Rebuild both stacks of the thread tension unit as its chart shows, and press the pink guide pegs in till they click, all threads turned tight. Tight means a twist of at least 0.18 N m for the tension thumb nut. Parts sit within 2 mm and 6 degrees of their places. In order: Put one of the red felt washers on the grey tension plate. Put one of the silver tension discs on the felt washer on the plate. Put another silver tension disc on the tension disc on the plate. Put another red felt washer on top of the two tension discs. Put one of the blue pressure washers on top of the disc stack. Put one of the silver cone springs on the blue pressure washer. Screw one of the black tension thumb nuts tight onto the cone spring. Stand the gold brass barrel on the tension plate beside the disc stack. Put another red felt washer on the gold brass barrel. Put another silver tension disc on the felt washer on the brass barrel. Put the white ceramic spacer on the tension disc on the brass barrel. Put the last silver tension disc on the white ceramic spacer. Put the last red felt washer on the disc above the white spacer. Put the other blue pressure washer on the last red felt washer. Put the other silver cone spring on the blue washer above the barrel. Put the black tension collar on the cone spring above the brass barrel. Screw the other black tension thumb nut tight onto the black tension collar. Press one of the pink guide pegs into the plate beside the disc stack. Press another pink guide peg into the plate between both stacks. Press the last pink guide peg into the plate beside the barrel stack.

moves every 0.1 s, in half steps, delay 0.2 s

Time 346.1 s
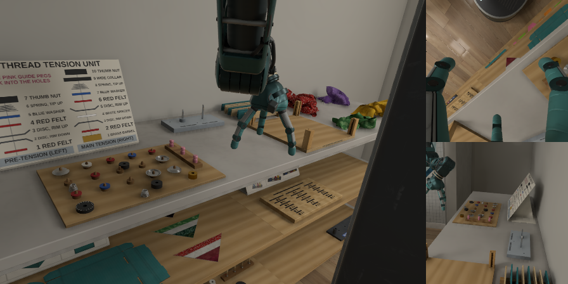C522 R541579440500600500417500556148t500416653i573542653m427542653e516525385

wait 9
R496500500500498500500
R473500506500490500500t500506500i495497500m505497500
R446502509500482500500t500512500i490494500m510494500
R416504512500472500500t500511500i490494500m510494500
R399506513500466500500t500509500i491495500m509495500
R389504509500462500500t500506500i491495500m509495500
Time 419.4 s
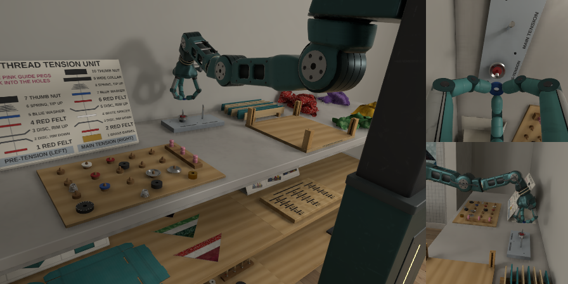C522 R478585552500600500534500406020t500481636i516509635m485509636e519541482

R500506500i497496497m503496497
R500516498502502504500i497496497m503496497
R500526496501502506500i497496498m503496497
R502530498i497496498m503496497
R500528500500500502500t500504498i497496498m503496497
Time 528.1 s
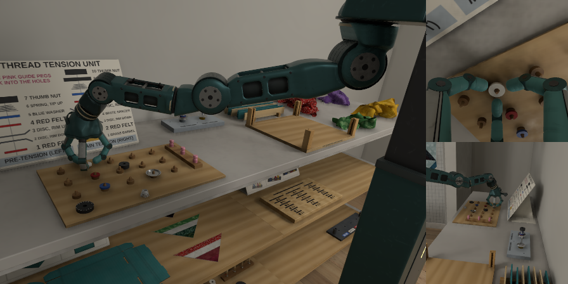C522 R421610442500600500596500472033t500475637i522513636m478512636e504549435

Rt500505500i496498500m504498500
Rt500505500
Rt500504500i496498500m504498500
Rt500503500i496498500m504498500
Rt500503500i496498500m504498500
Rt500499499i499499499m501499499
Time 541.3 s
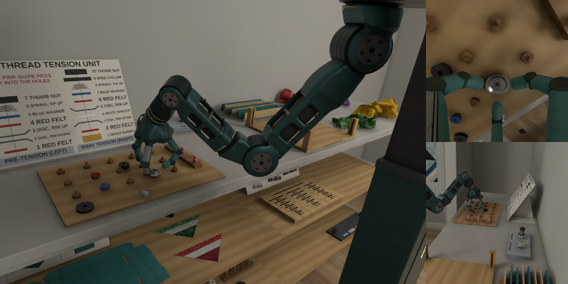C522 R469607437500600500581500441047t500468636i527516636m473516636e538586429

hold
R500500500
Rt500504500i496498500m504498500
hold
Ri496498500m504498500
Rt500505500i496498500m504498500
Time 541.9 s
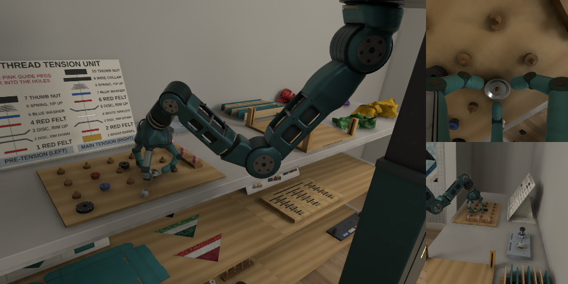C522 R469610437500600500581500441045t500469636i527515636m473516636e539586429

Ri496498500m504498500
Rt500501500i500500501m501499500
Rt500500499i498499499m502499499
Rt500501498i496498497m504498497
Rt500501499m504498498
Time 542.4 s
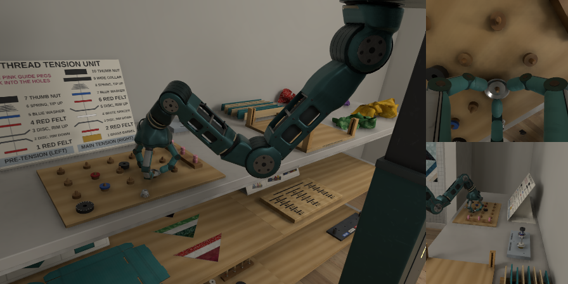C522 R469609437500600500581500441035t500474636i523513636m478513636e539586429

Rt500503499i496498498m504498498
Ri495497498m505497498
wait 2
R500490500
R500478500
R500458500
R500438500
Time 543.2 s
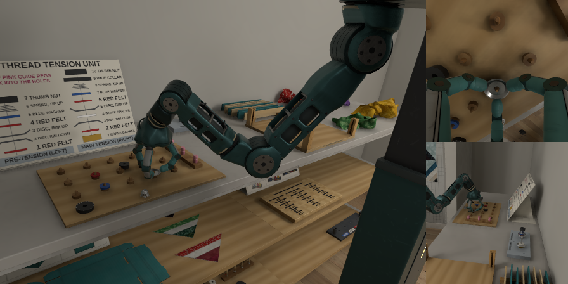C522 R469608437500600500581500441034t500474636i522513636m478512636e539586429

R501416502
R501402509500502500500
R507414535500506500500
R514436566499512498500
R521466590499518498500
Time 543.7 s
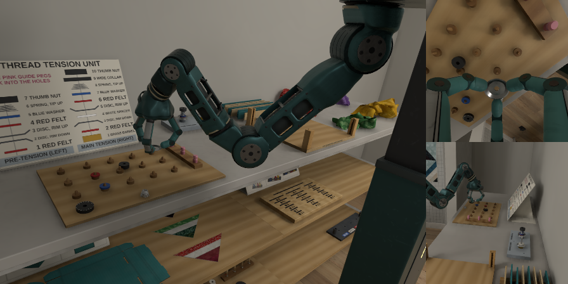C522 R469588438499600500580501441034t500474636i522513636m479512636e530580429

R523488605500520500500
R525500609502522499500
R525500609502522499500
R524500607500520500500
R524500607500520500500
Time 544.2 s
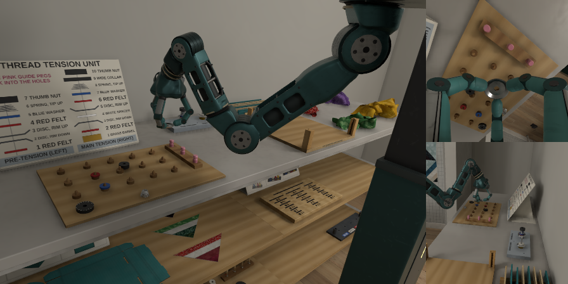C522 R475582464500600500569500427034t500474636i522513636m479512636e527576441

R525500609502520499500
R525500609502520499500
R525500609500518500500
R524500607501518502500
R524500607503518501500
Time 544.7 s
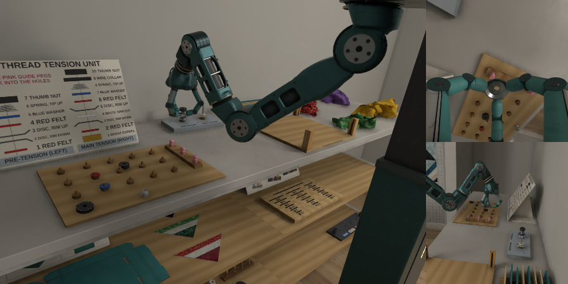C522 R481582490501600499556499417034t500474636i522513636m479512636e530574457

R524500607503516501500
R524498607501516502500
R525498609500514500500
R525500609502514499500
R524500607503514501500
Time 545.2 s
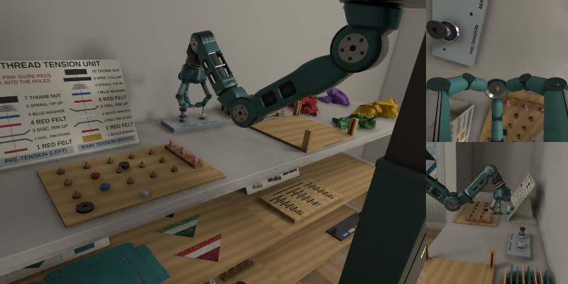C522 R488582521500600499541499409034t500474636i522512636m479512636e533568472

R524500607501512502500
R522498608501510502500
R524498607503510501500
R522498603503510501500
R519498587
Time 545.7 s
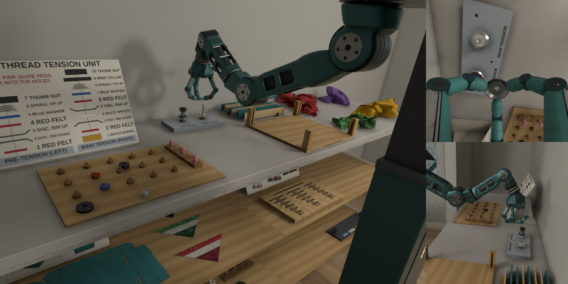C522 R494583550500600499530499405034t500474636i522512636m479512636e537556488

R513498565503504501500
R506500534
hold
hold
hold
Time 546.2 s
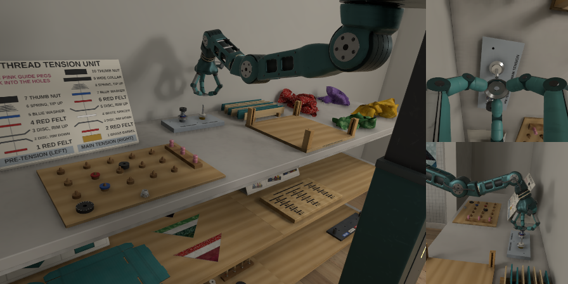C522 R498583567500600499526499403034t500474636i522512636m479512636e539541498

hold
hold
R499510498
R499522498t500503498i496497498m504496497
R499528498
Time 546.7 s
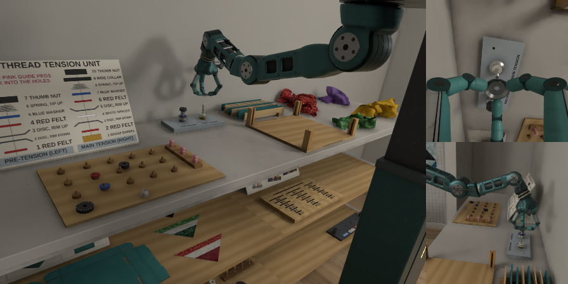C522 R498583567500600500526500403034t500474636i522512636m479512636e539542498

R502528499
R502528499
R500526500
R500524500
R500524500
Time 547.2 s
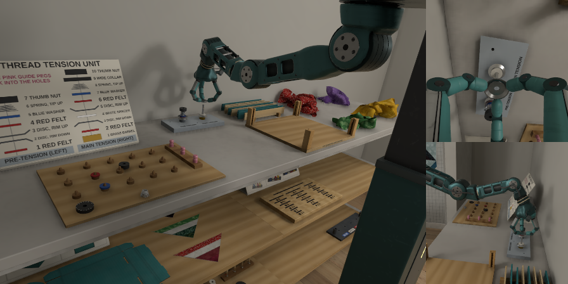C522 R498590567500600500526500403034t500474636i522513636m479512636e540545497

R500530500
R500536500
R500538500
R500538500
R500526500i496497498m504496497
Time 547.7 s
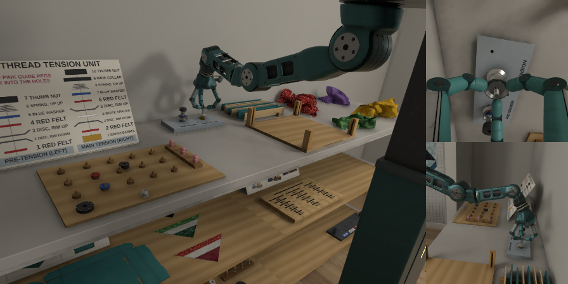C522 R498598567500600500526500403034t500474636i522513636m479512636e540547496

Ri496497498m504496497
R500502500i496497498m504496497
Ri496497498m504496497
Ri496497498m504496497
Ri496497498m504496497
Rt500502499i497497499m503497498
Rt500501500i499499500m501499500
Rt500499500i501500500m499500500
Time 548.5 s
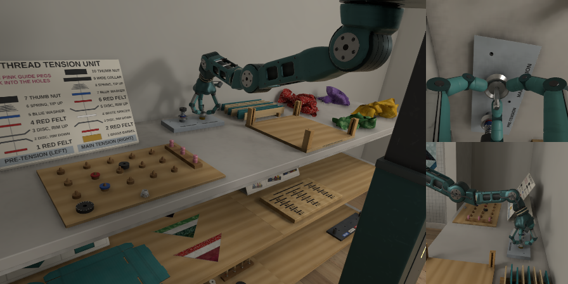C522 R498603567500600500526500403034t500474636i522512636m479512636e540548496

Rt500498500i501501500m499501500
Rt500497500i502501500m498501500
Rt500497500i504502500m497502500
Rt500496500i505503500m495503500
hold
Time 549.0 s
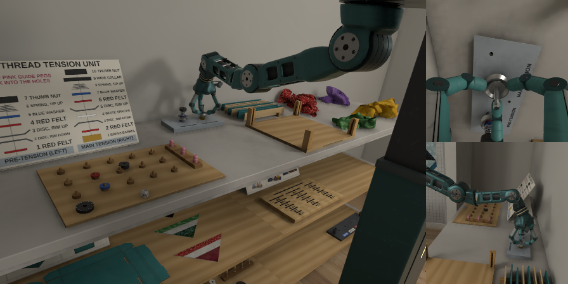C522 R498603567500600500526500403036t500472636i523513636m478513636e540548496

R500496500
R500474500t500499501
R500446500
R499418498
R496406489t500502500i497499500m502499500
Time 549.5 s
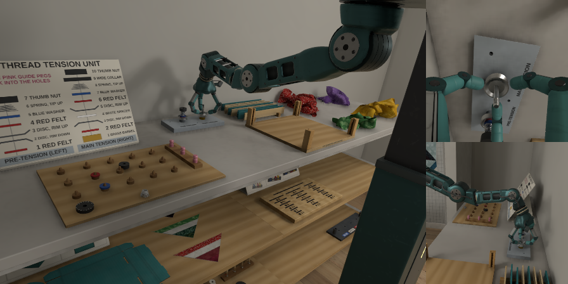C522 R498601567500600500526500403047t500468636i527516637m473516636e540548496

R480428458500494500500t500504500i496497500m504498501
R464464424499486498500
R453492405499482498500t500506500i496497500m504498500
R451500401499482498500t500501499i499499499m501499499
R452502400497482499500t500502499i497498498m504498498
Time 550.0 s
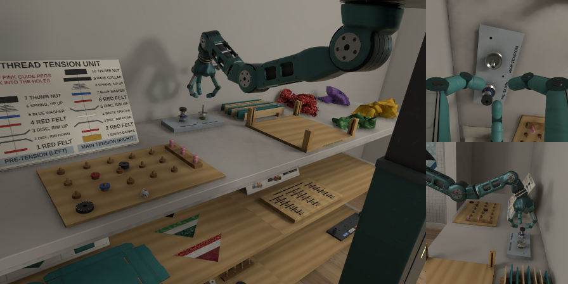C522 R494583559500600501530501405040t500471637i524514637m475514637e537549493

R453500402497480499500t500501500i498499500m502499500
R453502402498480501500t500499500i499499500m501499500
R452502400498480501500t500502499i497498499m503498499
R452502400499478498500t500501500i500500501m501500500
R452500403499478498500t500503499i498499499m503498499
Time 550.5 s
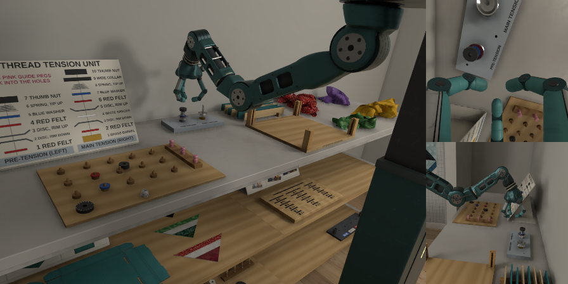C522 R483582535500600501545500411033t500474636i521512636m479512636e531560479

R454500404499478498500t500501501i501501501m499500501
R454500404498478501500
R453500402498478501500
R453500402498478501500
R452500403500478500500
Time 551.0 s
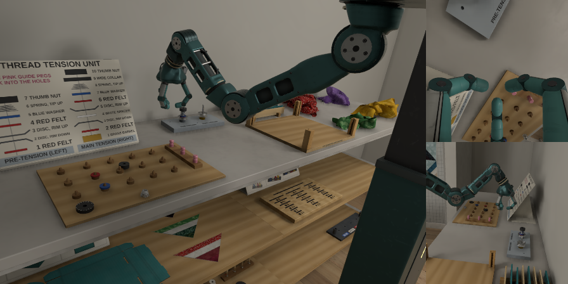C522 R470582509500600501562500421030t500476636i520512636m481511636e526565466

R452500403499478498500
R453500402499478498500
R454500404498478501500
R454500404498478501500
R453500402500478500500
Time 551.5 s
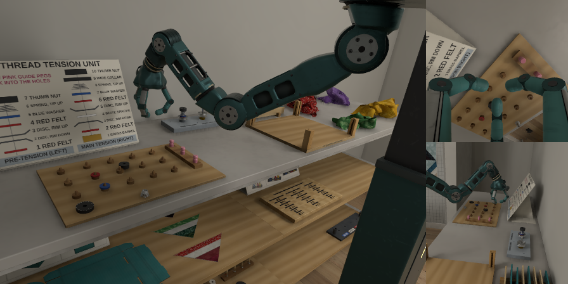C522 R456582480501600500578500437031t500476636i521512636m480512636e520565453

R453500402500478500500
R452498403498478501500
R452498403499480503500
R454500404499480503500
R454506404500480500500
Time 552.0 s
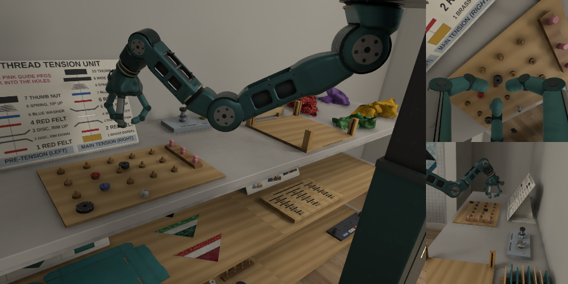C522 R444583454501600500589499454031t500476636i521512636m480512636e514561440

R456514410500482500500
R470546434498488501500
R483576464498494501500
R493580488
R499562498
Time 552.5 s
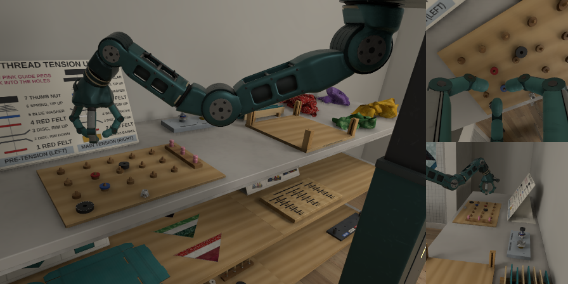C522 R432587431501600500595499469031t500476636i521512636m480512636e510554428

R501534502499500503500
hold
hold
hold
R500516500
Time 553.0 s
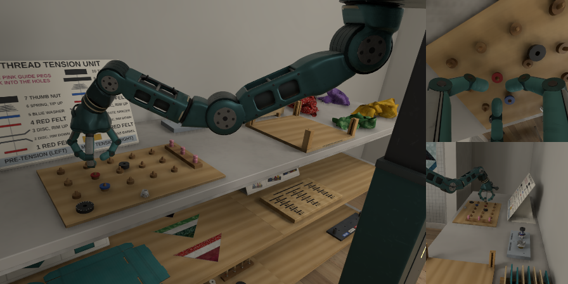C522 R432600429500600500595500470031t500476636i521512636m480512636e512559427

R502532499
R502540499
R500538500
R500530500
R501518502
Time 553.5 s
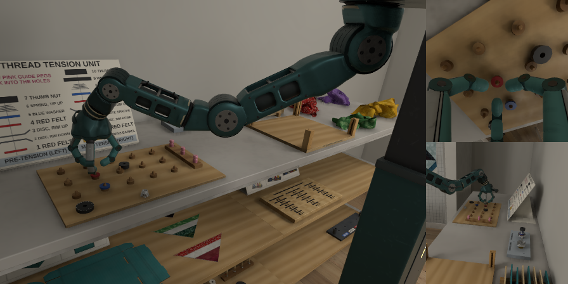C522 R432605429500600500595500470031t500476636i521512636m480512636e513560427

R500508500
hold
R500500500
Rt500503500i498499500m502499500
Rt500505500i496498500m504498500
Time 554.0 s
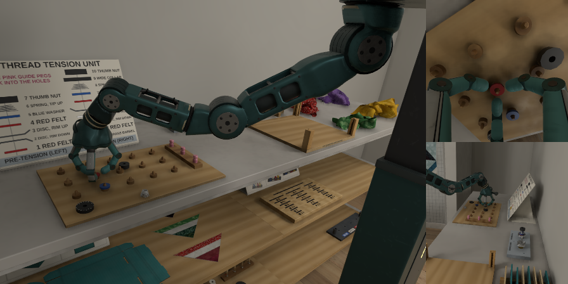C522 R432610429500600500595500470031t500476636i521512636m480512636e514561427

Rt500505500
Rt500504500i496498500m504498500
Rt500503500i496498500m504498500
Rt500503500i496498500m504498500
Rt500504500i498499500m504498500
Rt500500499i498499498m502499498
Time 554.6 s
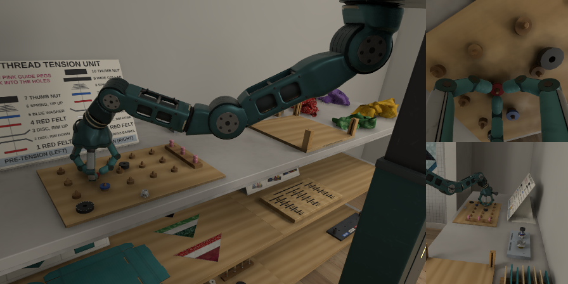C522 R432610429500600500595500470019t500482637i516509636m484509636e514561427

Rt500502497i495497496m505497496
Ri496498496m504498496
Rt500501499i496498498
Rm504498498
hold
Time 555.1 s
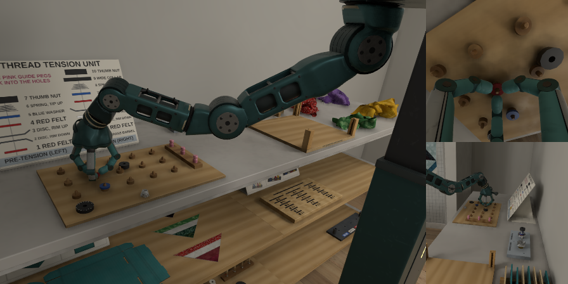C522 R432610429500600500595500470018t500483636i516509636m485509636e514561427

hold
R500490500
R500476500
R500458500
R500442500i496498497
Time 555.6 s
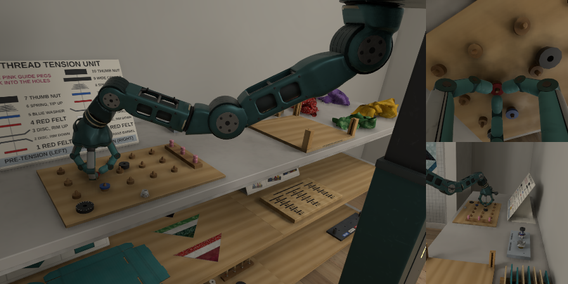C522 R432609429500600500595500470018t500483636i515509637m485509637e514561427

R500420500
R503404505m504498497
R512410528500506500500
R525432555501512497500i495497497
R538462580501516497500t500502499m505497497
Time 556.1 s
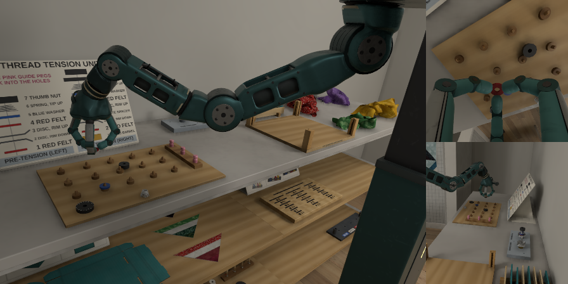C522 R432592429499600500595501470018t500483636i515509636m485509637e511557427

R543486593500518500500m505497496
R548500600500520500500
R549502599499522498500
R548502597501522497500m505497497
R547500598502522499500t500501499i496498497m504498497
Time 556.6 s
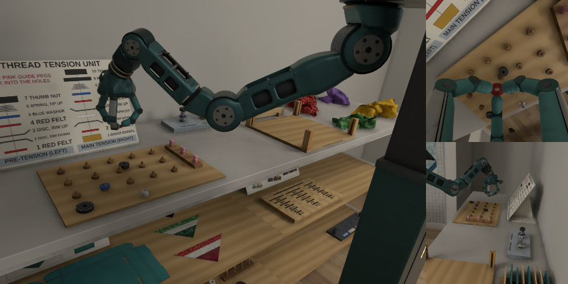C522 R443582452499600500589501455018t500483636i515509636m485509636e513560437

R547500598500524500500m504498498
R548500600499524498500
R548500600501524497500t500501500
R547500598502524499500
R546500596500522500500i497498498
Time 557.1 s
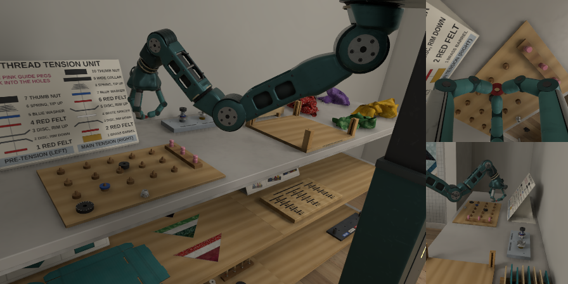C522 R454582476500600499579500439018t500483636i515509636m485509636e519565451

R547500598500522500500
R548500600502524499500
R547500598502524499500
R547500598500524500500
R547500598500522500500
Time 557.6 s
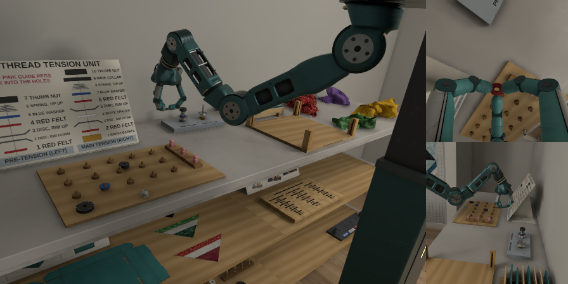C522 R468583505500600500562500422018t500482637i515509636m485509636e524565464

R547498598502522499500
R547498598503522501500
R547500598501522502500
R548500597500522500500
R548500597502520499500t500502499i497498498m504497497
